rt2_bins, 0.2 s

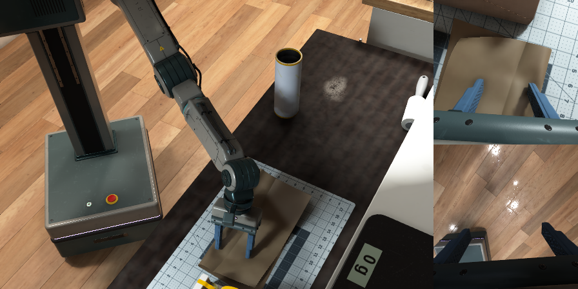R 684 -465 128, 0 0 -100, 0 -100 0, 110. L 816 404 18, 32 -20 -93, -55 -84 -1, 68. Camera 1461 294 1141, -66 10 -75, 22 97 -6

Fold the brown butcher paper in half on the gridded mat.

0 128 128 128 128 128 128 0 125 129 140 128 128 128 98
